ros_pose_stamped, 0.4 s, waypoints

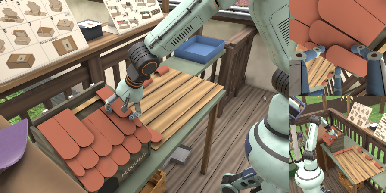R 523 194 231, 43 -9 -90, 87 -25 44, 77, tips 0 -46 146, 41 23 146, -40 23 146. Base. Camera 166 743 728, 36 -74 -57, -91 -40 -4
pose: {position: {x: 0.5230, y: 0.1939, z: 0.2313}, orientation: {x: 0.776, y: 0.590, z: 0.146, w: 0.171}}
gripper: {position: 0.0771}
thumb: {thumb_x: 0.0000, thumb_y: -0.0464, thumb_z: 0.1460}
index: {index_x: 0.0406, index_y: 0.0233, index_z: 0.1465}
middle: {middle_x: -0.0403, middle_y: 0.0232, middle_z: 0.1462}
base: {forward: 0.0000, left: 0.0000, turn_left: 0.000}

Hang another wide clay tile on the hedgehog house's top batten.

pose: {position: {x: 0.5024, y: 0.1830, z: 0.2596}, orientation: {x: 0.747, y: 0.628, z: 0.141, w: 0.166}}
gripper: {position: 0.0772}
thumb: {thumb_x: 0.0000, thumb_y: -0.0469, thumb_z: 0.1460}
index: {index_x: 0.0404, index_y: 0.0230, index_z: 0.1465}
middle: {middle_x: -0.0403, middle_y: 0.0233, middle_z: 0.1463}
